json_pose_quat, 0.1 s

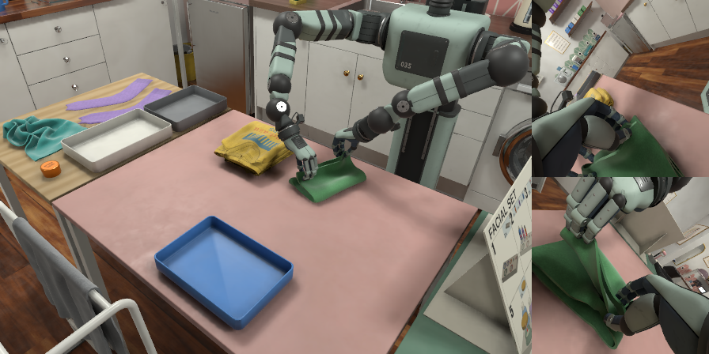R 551 -115 837, 2 12 -99, 21 97 12, 21, tips 13 23 104, 18 57 105, 3 56 105, -11 54 102. L 429 -61 864, -2 -8 -100, 20 98 -8, 0, tips 14 -37 103, 17 -50 105, 3 -47 105, -10 -43 102. Base. Camera 1379 400 1534, -63 -51 -59, -63 78 0
{"right": {"position": [0.551, -0.115, 0.837], "rotation": [0.003, 0.106, 0.993, 0.059], "gripper": 0.021, "thumb": [0.013, 0.023, 0.104], "index": [0.018, 0.057, 0.105], "middle": [0.003, 0.056, 0.105], "ring": [-0.011, 0.054, 0.102]}, "left": {"position": [0.429, -0.061, 0.864], "rotation": [0.007, -0.103, -0.994, 0.041], "gripper": 0.000, "thumb": [0.014, -0.037, 0.103], "index": [0.017, -0.050, 0.105], "middle": [0.003, -0.047, 0.105], "ring": [-0.010, -0.043, 0.102]}, "base": [0.000, 0.000, 0.000]}

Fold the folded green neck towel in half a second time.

{"right": {"position": [0.552, -0.114, 0.836], "gripper": 0.014, "thumb": [0.013, 0.026, 0.104], "index": [0.018, 0.052, 0.105], "middle": [0.003, 0.051, 0.105], "ring": [-0.011, 0.049, 0.102]}, "left": {"thumb": [0.014, -0.047, 0.098], "index": [0.017, -0.040, 0.101], "middle": [0.003, -0.044, 0.103]}}
